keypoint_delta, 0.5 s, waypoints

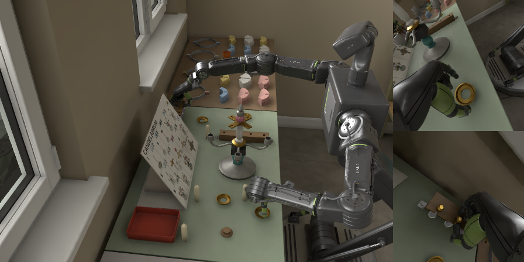R -92 1013 1671, 0 100 1, -99 0 14, 14, tips 17 27 107, 17 67 108, 6 44 74, -10 40 66, -22 39 59. L 228 1068 1048, 15 99 1, 3 1 -100, 47, tips 15 -4 124, 15 -89 125, 6 -44 74, -10 -40 66, -21 -39 60. Base. Camera 1106, -1 57 82, 100 2 0

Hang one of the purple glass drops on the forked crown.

R500502501491501502510501500t500505499i500492500m500500500r500500500l500500500 L500500500500500504500500495t500500500i500500500m500500500r500500500l500500500 B500500500
